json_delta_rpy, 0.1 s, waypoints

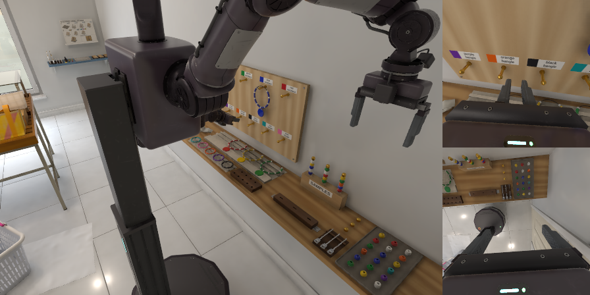R 370 -506 522, 0 0 -100, 0 -100 0, 110. L 585 310 192, 89 14 -42, 13 -99 -7, 21. Base. Camera -215 -731 793, 48 71 -51, 82 -57 -2

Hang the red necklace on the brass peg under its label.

{"right": {"position": {"x": 0.8, "y": 0.1, "z": -0.3}, "rotation": {"roll": -0.1, "pitch": 0.0, "yaw": 0.0}}, "left": {"position": {"x": 7.3, "y": 43.3, "z": -83.2}, "rotation": {"roll": -5.2, "pitch": 24.8, "yaw": -4.0}}, "base": {"forward": 0.1, "left": 0.0, "turn_left": 0.0}}
